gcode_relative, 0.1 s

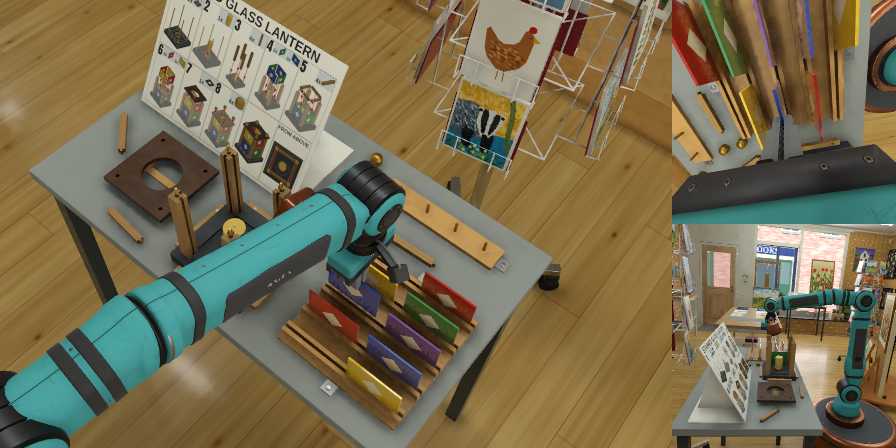R 608 -74 106, 0 0 -100, -100 2 0, 3. Camera 78 -397 1172, 46 32 -83, 62 -78 4

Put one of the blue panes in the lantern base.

G91 G1 X-7.6 Y12.3 Z21.6 A0.0 B0.0 C0.0 S0.2
